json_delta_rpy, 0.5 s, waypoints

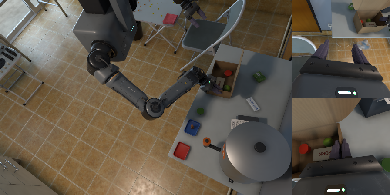R 607 -72 68, 74 -7 -67, -9 -100 0, 10. L 421 349 196, 70 -30 -64, -39 -92 0, 72. Base. Camera 576 -670 1217, -31 36 -88, 94 28 -22

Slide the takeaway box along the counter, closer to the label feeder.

{"right": {"position": {"x": -26.5, "y": -48.6, "z": 8.0}, "rotation": {"roll": 0.1, "pitch": 0.1, "yaw": 0.1}, "grip": 0.09}, "left": {"position": {"x": 0.4, "y": -0.6, "z": 0.0}}, "base": {"forward": -0.4, "left": -0.1, "turn_left": 0.0}}
